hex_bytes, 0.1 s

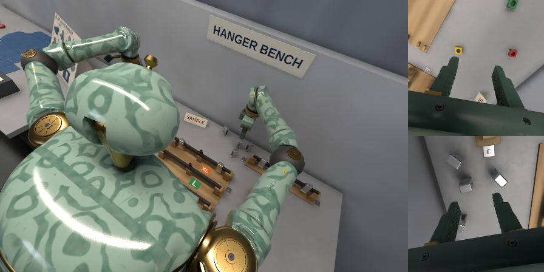R 275 624 566, 2 100 -2, -45 -1 -89, 48. L -239 540 704, 0 100 0, 15 0 99, 50. Base. Camera 751, 11 76 64, 99 -14 0

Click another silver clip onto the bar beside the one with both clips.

8097C082B7FD7F27F78FC8008008008008008008B2800800800
